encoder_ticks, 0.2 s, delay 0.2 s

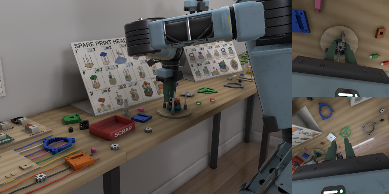R joints 125 71 -87 115 -77 104 -100, 401 -364 298, 1 0 -100, -57 -82 -1, 23. L joints 99 13 -100 102 -102 81 -106, 393 -3 57, 0 1 -100, -30 -96 -1, 25. Torso joints 465. Base. Camera -1 1096 429, 39 -87 -30, -91 -41 0
3475,2856,1056,3358,1170,3230,914,23,3173,2195,915,3207,883,2970,838,25,465,0,0,2048

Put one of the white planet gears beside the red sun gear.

3474,2856,1056,3358,1170,3230,914,23,3163,2195,907,3202,871,2960,833,0,465,0,0,2048
